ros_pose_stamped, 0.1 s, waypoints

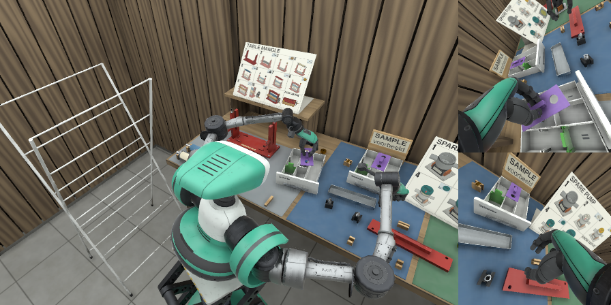R 644 -272 128, 0 -1 -100, 100 0 0, 40, tips 15 19 125, 24 74 125, 6 74 125, -10 40 66, -22 39 59. L 621 114 134, 0 0 -100, -70 71 0, 7, tips 15 -34 124, 24 -56 126, 6 -57 126, -10 -42 56, -22 -42 51. Base. Camera -230 -565 1022, 40 66 -63, 82 -57 -7
right_pose: {position: {x: 0.6443, y: -0.2720, z: 0.1278}, orientation: {x: 0.707, y: 0.707, z: -0.003, w: 0.001}}
right_gripper: {position: 0.0400}
right_thumb: {thumb_x: 0.0151, thumb_y: 0.0192, thumb_z: 0.1246}
right_index: {index_x: 0.0237, index_y: 0.0742, index_z: 0.1252}
right_middle: {middle_x: 0.0058, middle_y: 0.0743, middle_z: 0.1249}
right_ring: {ring_x: -0.0100, ring_y: 0.0401, ring_z: 0.0660}
right_little: {little_x: -0.0215, little_y: 0.0388, little_z: 0.0595}
left_pose: {position: {x: 0.6208, y: 0.1136, z: 0.1336}, orientation: {x: -0.381, y: 0.925, z: 0.000, w: 0.000}}
left_gripper: {position: 0.0074}
left_thumb: {thumb_x: 0.0151, thumb_y: -0.0341, thumb_z: 0.1244}
left_index: {index_x: 0.0241, index_y: -0.0565, index_z: 0.1257}
left_middle: {middle_x: 0.0062, middle_y: -0.0567, middle_z: 0.1258}
left_ring: {ring_x: -0.0104, ring_y: -0.0420, ring_z: 0.0562}
left_little: {little_x: -0.0218, little_y: -0.0418, little_z: 0.0513}
base: {forward: 0.0000, left: 0.0000, turn_left: 0.000}

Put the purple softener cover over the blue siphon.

right_pose: {position: {x: 0.6444, y: -0.2718, z: 0.1275}, orientation: {x: 0.706, y: 0.708, z: -0.003, w: 0.002}}
right_gripper: {position: 0.0404}
right_thumb: {thumb_x: 0.0151, thumb_y: 0.0193, thumb_z: 0.1246}
right_index: {index_x: 0.0236, index_y: 0.0735, index_z: 0.1252}
right_middle: {middle_x: 0.0056, middle_y: 0.0736, middle_z: 0.1250}
right_ring: {ring_x: -0.0101, ring_y: 0.0408, ring_z: 0.0654}
right_little: {little_x: -0.0213, little_y: 0.0388, little_z: 0.0596}
left_pose: {position: {x: 0.6582, y: 0.1469, z: 0.1222}, orientation: {x: -0.303, y: 0.953, z: 0.000, w: 0.005}}
left_gripper: {position: 0.0000}
left_thumb: {thumb_x: 0.0163, thumb_y: -0.0457, thumb_z: 0.1212}
left_index: {index_x: 0.0227, index_y: -0.0501, index_z: 0.1236}
left_middle: {middle_x: 0.0061, middle_y: -0.0500, middle_z: 0.1224}
left_ring: {ring_x: -0.0106, ring_y: -0.0422, ring_z: 0.0558}
left_little: {little_x: -0.0211, little_y: -0.0411, little_z: 0.0522}
base: {forward: -0.0004, left: 0.0002, turn_left: 0.000}
